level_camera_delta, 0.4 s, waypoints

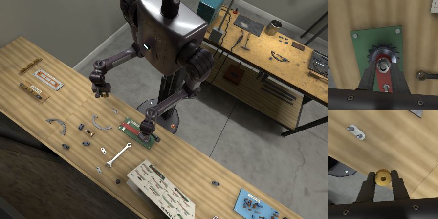R -304 1049 577, 0 100 0, -100 0 -8, 26. L 2 1081 295, 0 100 0, -69 0 -72, 25. Base. Camera 1967, 10 90 42, 99 -11 0

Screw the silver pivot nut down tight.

R500500500500500500490 L499499500500445499483 B500500500
